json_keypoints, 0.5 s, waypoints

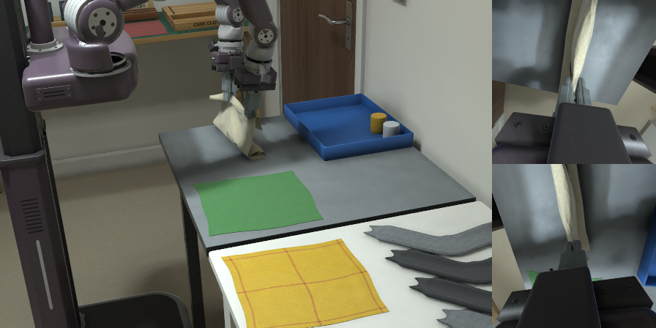R 426 -53 110, -15 13 -98, 98 14 -13, 2. L 405 88 109, -11 -17 -98, -98 -15 13, 9. Base. Camera 21 -1671 766, 21 88 -43, 97 -25 -5
{"right": {"points": [443.7, -68.8, 228.0, 414.8, -54.4, 111.9, 436.3, -51.2, 109.0]}, "left": {"points": [417.5, 108.3, 226.1, 390.7, 85.6, 110.4, 418.8, 89.9, 106.6]}, "base": [0.0, 0.0, 0.000]}

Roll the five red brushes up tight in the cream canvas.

{"right": {"points": [476.7, -65.1, 210.0, 449.1, -49.5, 93.8, 468.7, -46.6, 91.3]}, "left": {"points": [449.7, 113.1, 208.8, 423.7, 90.3, 93.0, 450.7, 94.4, 89.4]}}
